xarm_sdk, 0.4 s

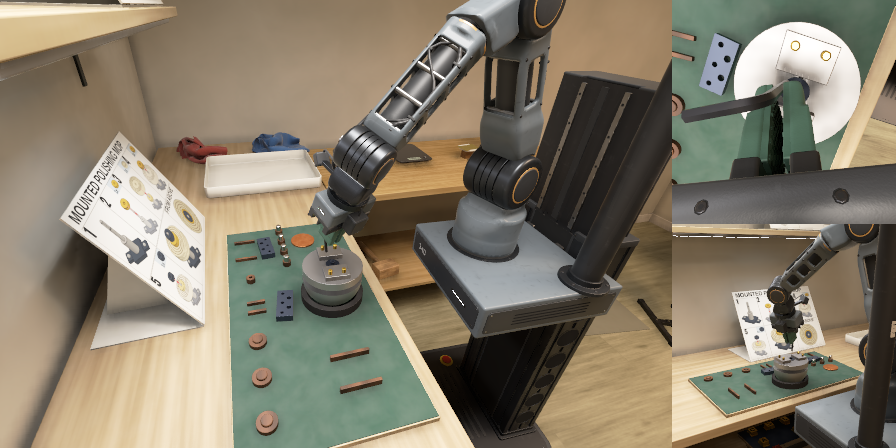R 431 45 170, 18 -37 -91, -89 -45 0, 5. Base. Camera 552 580 526, -20 -83 -52, -97 22 2
arm.set_servo_cartesian([431.5, 44.9, 170.0, 179.8, -24.1, -63.1])
arm.set_gripper_position(43)
base.move(0.0, 0.0, 0.0)

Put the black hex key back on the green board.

arm.set_servo_cartesian([479.2, -8.4, 152.8, 179.6, 3.5, -71.4])
arm.set_gripper_position(0)
base.move(0.1, 0.0, 0.0)
